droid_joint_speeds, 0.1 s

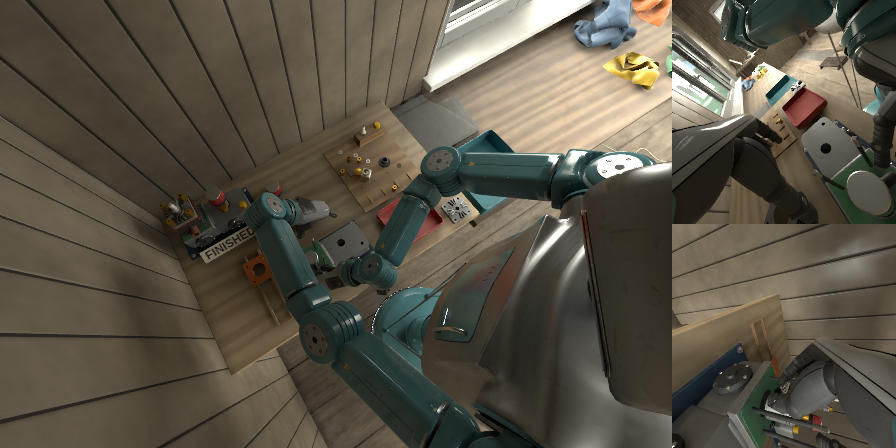R joints 61 3 -98 91 6 -66 28, 452 99 125, 57 -25 -78, 41 91 0, 7, tips 15 31 125, 16 63 126, 6 44 72. L joints 68 -2 -50 38 80 -88 -85, 517 1 181, 0 0 -100, 41 91 0, 68, tips 15 10 124, 15 -103 124, 6 -44 74. Torso joints 405. Base. Camera 292 211 993, 21 -28 -94, -84 -55 -3

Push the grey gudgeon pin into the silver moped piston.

[-0.01, 0.01, 0.00, 0.03, -0.01, -0.02, 0.00, 0.93, 0.000, 0.000, 0.000, 0.000, 0.000, 0.000, 0.000, 0.000, 0.000, 0.00, 0.00, 0.00, 0.00, 0.00, 0.00, 0.00, 0.29, 0.000, 0.000, 0.000, 0.000, 0.000, 0.000, 0.000, 0.000, 0.000, 0.000, 0.000, 0.000, 0.00]
